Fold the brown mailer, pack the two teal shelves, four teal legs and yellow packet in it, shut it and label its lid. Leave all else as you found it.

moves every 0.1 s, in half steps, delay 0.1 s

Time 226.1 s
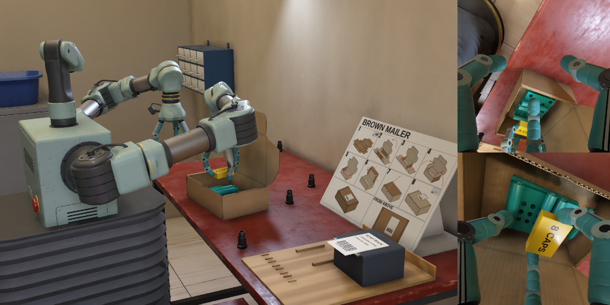C516 R492628646503600507464494593062t500463647i535519647m465519647e500575573 L450615682500600499509501600073t500544646i539477646m462478646e387576707

R501552506i480497495
R499540498m521497495
R498524497i479496495
R498514497t500495500i483499496m517499496
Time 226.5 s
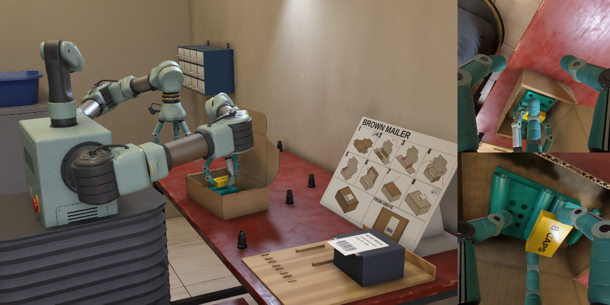C516 R492636649503600508464494593062t500463647i535519647m465519647e500580574 L450615682500600500509500600073t500544646i539477646m462478646e387576707

R499506498500500500500t500486500i491504498m509505498
Rt500482500i498508499m503509499
Ri500509499m500509499
Ri502507499m498507499
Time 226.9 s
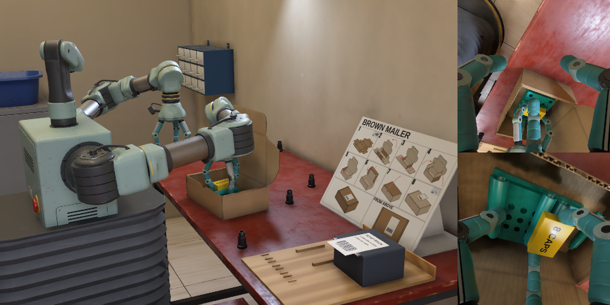C516 R492639649503600508464494593078t500448647i537525647m464525647e500582574 L450615682500600499509501600073t500544646i539477646m462478646e387576707

Ri503505499m497506499
Ri504505499m496506499
Ri507500500m492500500
Ri508498501m491497501
